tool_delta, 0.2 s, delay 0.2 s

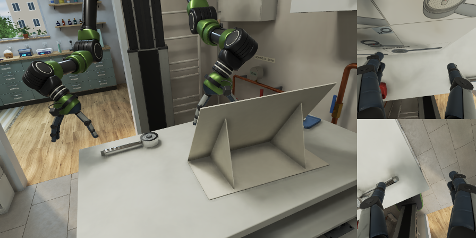R -409 372 707, 0 99 -11, -100 0 0, 126, tips 0 -75 146, 12 74 147, -12 74 147. L 106 322 663, 0 100 -5, -99 0 -11, 126, tips 0 75 145, 12 -74 147, -12 -74 147. Base. Camera 480, -3 43 90, 100 8 0

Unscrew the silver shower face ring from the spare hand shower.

R500499500500500500500 L500499500500500500500 B537458569
